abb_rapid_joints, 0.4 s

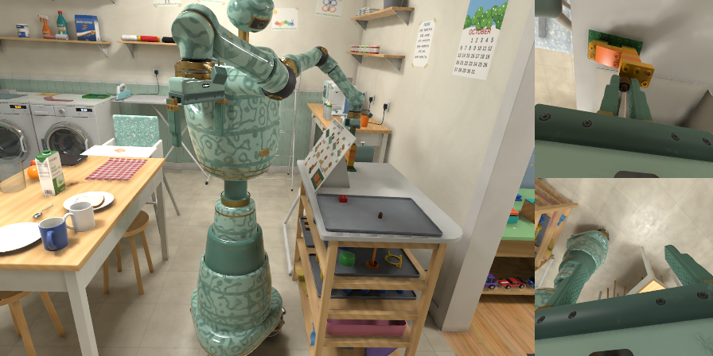R joints 94 -9 67 106 24 145 23, 336 -486 422, 0 0 -100, 0 -100 0, 110. L joints 19 107 -67 86 131 -50 -160, 204 673 163, 2 1 -100, 59 -81 0, 14. Torso joints 463. Base. Camera 871 -955 610, -55 75 -37, 79 61 5
T_ROB_R: MoveAbsJ [93.6,-9.4,67.4,106.4,24.1,145.4,23.2], vmax, fine, tool0;
T_ROB_R: g_MoveTo 110.0;
T_ROB_L: MoveAbsJ [18.6,106.6,-67.3,85.8,131.3,-49.8,-159.8], vmax, fine, tool0;
T_ROB_L: g_MoveTo 14.3;
Set_torso [463.1];
Set_base [0.0,0.0,0.0];

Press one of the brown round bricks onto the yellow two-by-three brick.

T_ROB_R: MoveAbsJ [93.6,-9.5,67.4,106.4,24.0,145.4,23.2], vmax, fine, tool0;
T_ROB_L: MoveAbsJ [18.8,106.9,-67.3,85.8,131.8,-50.3,-160.0], vmax, fine, tool0;
T_ROB_L: g_MoveTo 0.0;
Set_base [-0.1,0.1,0.0];
